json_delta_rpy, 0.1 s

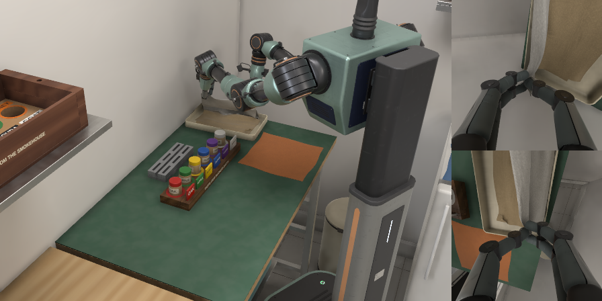R 611 -81 106, -6 19 -98, 62 -76 -19, 0, tips 0 -4 142, 12 6 145, -12 4 144. L 755 41 110, 45 -34 -83, -50 68 -54, 0, tips 0 4 143, 12 -5 145, -12 -6 145. Base. Camera -873 1196 1106, 67 -51 -54, -60 -80 2

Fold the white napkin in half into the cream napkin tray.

{"right": {"position": {"x": -1.0, "y": 1.0, "z": -0.6}, "rotation": {"roll": 0.3, "pitch": 0.2, "yaw": 0.0}}, "left": {"position": {"x": -0.3, "y": 1.1, "z": -0.7}, "rotation": {"roll": -0.1, "pitch": -0.2, "yaw": 0.0}}}
